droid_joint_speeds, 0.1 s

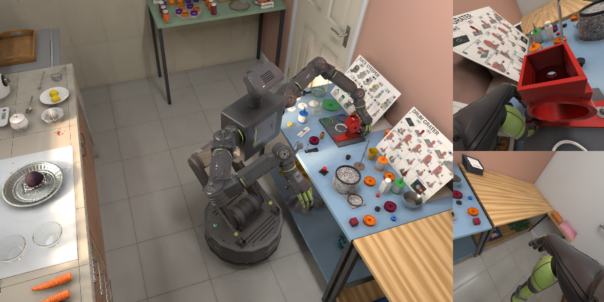R joints 97 53 -66 119 -105 98 -118, 450 -198 301, 0 0 -100, 100 0 0, 96, tips 15 -12 123, 21 106 124, 4 106 125, -13 107 122, -28 104 102. L joints 43 101 -79 76 154 -40 -62, 326 615 36, -2 -19 -98, -100 8 0, 36, tips 15 -22 124, 24 -71 125, 7 -76 126, -10 -40 66, -21 -39 60. Torso joints 343. Base. Camera 907 -1100 1569, -48 50 -72, 72 70 0

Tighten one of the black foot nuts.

[0.00, 0.00, 0.00, -0.01, 0.00, 0.00, -0.01, 0.00, 0.000, 0.000, 0.000, 0.000, 0.000, 0.000, 0.000, 0.000, 0.000, 0.000, 0.000, 0.000, 0.000, 0.000, 0.000, -0.38, 0.24, 0.17, 0.53, -0.26, 0.85, 1.06, 0.66, 0.000, 0.000, 0.000, 0.000, 0.000, 0.000, 0.000, 0.015, -0.010, 0.000, 0.000, 0.000, 0.000, 0.000, 0.000, -0.001, 0.000, 0.000, 0.00]
